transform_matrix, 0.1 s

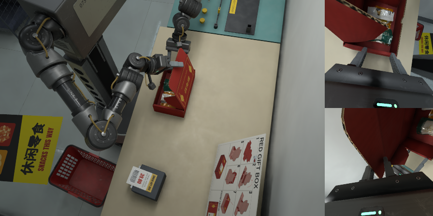R 449 13 250, 59 61 -53, -58 -13 -80, 26. L 384 108 85, 12 -53 -84, -98 -22 0, 65. Base. Camera 776 -540 1288, -26 31 -91, 88 47 -9
right matrix: 0.559 -0.581 0.592 0.449 -0.781 -0.131 0.610 0.013 -0.277 -0.803 -0.527 0.250; gripper: 0.026
left matrix: 0.182 -0.976 0.118 0.384 -0.818 -0.217 -0.533 0.108 0.546 0.000 -0.838 0.085; gripper: 0.065
base: 0.000 0.000 0.000

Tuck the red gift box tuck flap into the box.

right matrix: 0.542 -0.629 0.558 0.447 -0.783 -0.135 0.608 0.013 -0.307 -0.766 -0.566 0.253; gripper: 0.028
left matrix: 0.186 -0.975 0.118 0.384 -0.827 -0.220 -0.517 0.109 0.530 -0.002 -0.848 0.075; gripper: 0.066
